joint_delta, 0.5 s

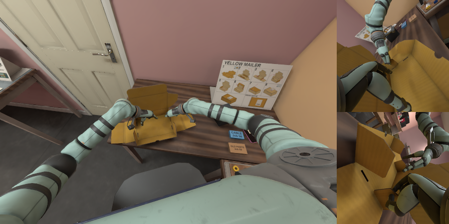R joints 34 45 -53 91 88 -37 -57, 475 -130 843, 43 9 -90, 2 99 11, 0, tips 15 32 89, 16 44 92, 6 38 53. L joints 39 23 -44 88 79 -73 -8, 444 0 879, 2 -3 -100, -24 97 -3, 57, tips 14 8 104, 13 -86 105, 5 -37 63. Torso joints 333. Base. Head -14 52. Camera 87 -19 1453, 56 -15 -81, -24 -97 1

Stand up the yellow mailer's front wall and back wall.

R500493498484508501484500t503515493i504484488m500500500 L274659657715696594189502t499503500i500497498m500499499 B500500500
